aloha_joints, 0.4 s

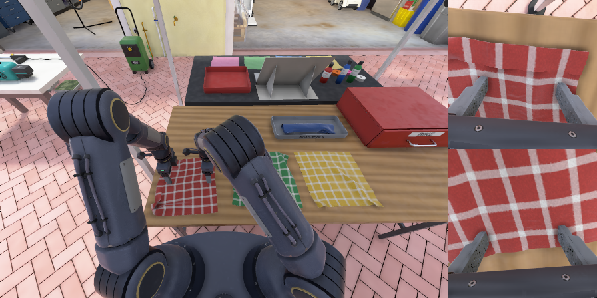R joints -54 65 -32 87 18 46 -68, 450 68 14, 0 0 -100, 100 0 0, 90. L joints -16 41 -30 107 -2 33 85, 446 248 14, 0 1 -100, 100 0 0, 88. Torso joints 465. Base. Head 0 52. Camera 48 2 693, 62 0 -78, 0 -100 0
[-0.288, 0.715, -0.522, 1.868, -0.038, 0.584, 1.489, 0.80, -0.940, 1.137, -0.558, 1.517, 0.309, 0.798, -1.185, 0.82, 0.465, 0.000, 0.000, 0.000, -0.001, 0.900]

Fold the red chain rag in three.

[-0.288, 0.715, -0.522, 1.868, -0.038, 0.585, 1.490, 0.80, -0.918, 1.115, -0.558, 1.560, 0.300, 0.770, -1.213, 0.82, 0.465, 0.000, 0.000, 0.000, -0.001, 0.900]
